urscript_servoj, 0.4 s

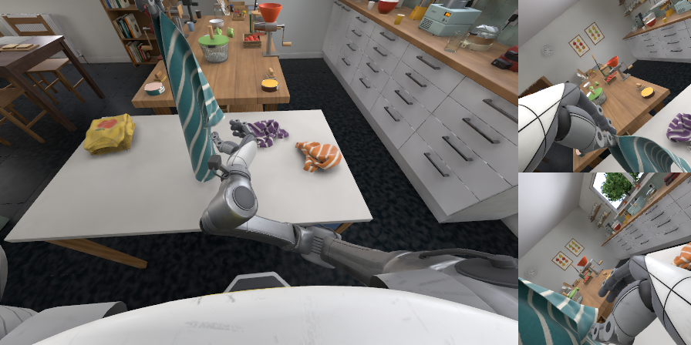R joints 25 0 -62 122 -58 -92 138, 515 55 1101, 83 56 -9, 56 -83 0, 41, tips 14 22 134, 25 79 135, 7 80 135, -11 80 131. L joints 87 62 -37 123 70 -96 64, 605 161 1340, 25 -5 -97, -95 18 -26, 0, tips 17 -44 136, 26 -56 136, 6 -53 136, -12 -51 131. Torso joints 722. Base. Camera 129 -5 1412, 60 -5 -80, -9 -100 0
servoj([0.4396, 0.0087, -1.0756, 2.1367, -1.0119, -1.6015, 2.4139]) # right
rq_move(153) # right
set_thumb([0.014, 0.022, 0.134]) # right
set_index([0.025, 0.079, 0.135]) # right
set_middle([0.007, 0.080, 0.135]) # right
set_ring([-0.011, 0.080, 0.131]) # right
servoj([1.5120, 1.0853, -0.6535, 2.1505, 1.2249, -1.6803, 1.1112]) # left
rq_move(255) # left
set_thumb([0.017, -0.044, 0.136]) # left
set_index([0.026, -0.056, 0.136]) # left
set_middle([0.006, -0.053, 0.136]) # left
set_ring([-0.012, -0.051, 0.131]) # left
set_torso([0.722])
set_base([0.000, 0.000, 0.0000])

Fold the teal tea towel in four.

servoj([0.5630, -0.1191, -1.1600, 1.9042, -1.1624, -1.8967, 2.5337]) # right
rq_move(154) # right
set_thumb([0.020, -0.065, 0.127]) # left
set_index([0.022, -0.042, 0.130]) # left
set_middle([0.006, -0.046, 0.132]) # left
set_ring([-0.012, -0.052, 0.131]) # left
set_base([0.000, 0.000, -0.0001])
